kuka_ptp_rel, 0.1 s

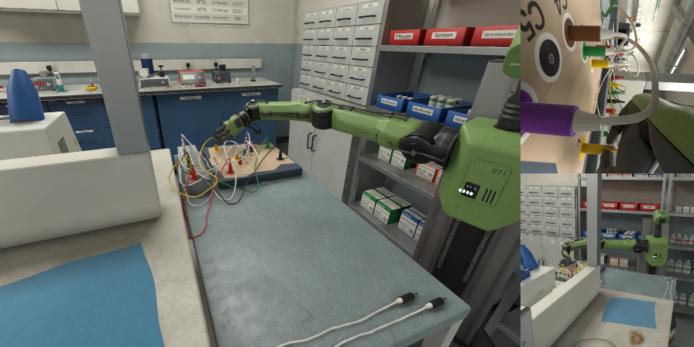R joints -18 95 32 64 33, 433 -767 62, 72 -46 -52, 62 76 18, 2, tips 17 34 106, 18 59 107, 6 43 71, -10 40 63. Torso joints 458. Base. Camera 907 87 411, -57 -69 -45, -77 64 1

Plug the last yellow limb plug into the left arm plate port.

PTP_REL {A1 0.14, A2 0.88, A3 -0.73, A4 3.61, A5 1.86}
GRIP(7.0)
SET_middle({middle_x 0.1, middle_y -0.2, middle_z 1.3})
